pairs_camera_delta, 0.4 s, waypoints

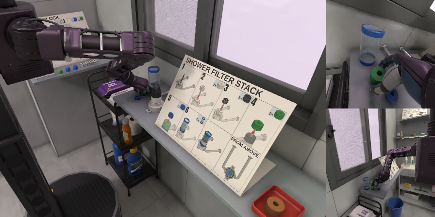R -98 -89 1105, 7 51 86, 100 -2 -7, 56, tips 13 6 105, 20 74 105, 5 74 106, -9 33 56, -18 32 50. Base. Camera 587, -1 -81 -58

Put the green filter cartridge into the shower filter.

position x=+0 y=+0 z=+0 rotation rx=+0.1 ry=+0.3 rz=+0.2 grip=-13 thumb thumb_x=+0 thumb_y=+6 thumb_z=+0 index index_x=+0 index_y=-8 index_z=+0 middle middle_x=+0 middle_y=-8 middle_z=+0 ring ring_x=+0 ring_y=+0 ring_z=+0 little little_x=+1 little_y=+0 little_z=-1 | base forward=+0 left=+1 turn_left=+0.0
